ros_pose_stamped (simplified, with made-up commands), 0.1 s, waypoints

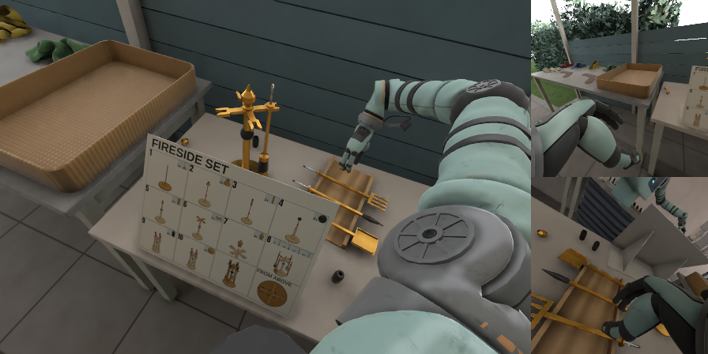R 329 -591 126, -10 -6 -99, -4 100 -6, 30, tips 13 18 105, 20 61 105, 5 60 105. L 459 358 260, -11 -64 -76, -99 17 0, 46, tips 13 -10 105, 18 -68 105, 3 -69 105. Base. Head -39 44. Camera 127 -52 634, 46 -46 -76, -62 -78 9
right_pose: {position: {x: 0.3293, y: -0.5914, z: 0.1264}, orientation: {x: 0.017, y: -0.998, z: 0.030, w: 0.052}}
right_gripper: {position: 0.0297}
right_thumb: {thumb_x: 0.0129, thumb_y: 0.0181, thumb_z: 0.1046}
right_index: {index_x: 0.0198, index_y: 0.0608, index_z: 0.1053}
right_middle: {middle_x: 0.0050, middle_y: 0.0601, middle_z: 0.1047}
left_pose: {position: {x: 0.4592, y: 0.3578, z: 0.2604}, orientation: {x: 0.605, y: -0.718, z: 0.220, w: 0.265}}
left_gripper: {position: 0.0462}
left_thumb: {thumb_x: 0.0128, thumb_y: -0.0098, thumb_z: 0.1047}
left_index: {index_x: 0.0178, index_y: -0.0684, index_z: 0.1054}
left_middle: {middle_x: 0.0033, middle_y: -0.0689, middle_z: 0.1052}
base: {forward: 0.0000, left: 0.0000, turn_left: 0.000}
head: {pan: -0.679, tilt: 0.760}

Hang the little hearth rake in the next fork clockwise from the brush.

right_pose: {position: {x: 0.3086, y: -0.6055, z: 0.1010}, orientation: {x: 0.150, y: -0.989, z: 0.009, w: 0.010}}
right_gripper: {position: 0.0298}
right_thumb: {thumb_x: 0.0130, thumb_y: 0.0187, thumb_z: 0.1043}
right_index: {index_x: 0.0200, index_y: 0.0602, index_z: 0.1056}
right_middle: {middle_x: 0.0050, middle_y: 0.0603, middle_z: 0.1048}
left_pose: {position: {x: 0.4583, y: 0.3579, z: 0.2607}, orientation: {x: 0.605, y: -0.719, z: 0.219, w: 0.262}}
left_gripper: {position: 0.0468}
left_thumb: {thumb_x: 0.0129, thumb_y: -0.0095, thumb_z: 0.1047}
left_index: {index_x: 0.0178, index_y: -0.0677, index_z: 0.1054}
left_middle: {middle_x: 0.0033, middle_y: -0.0690, middle_z: 0.1052}
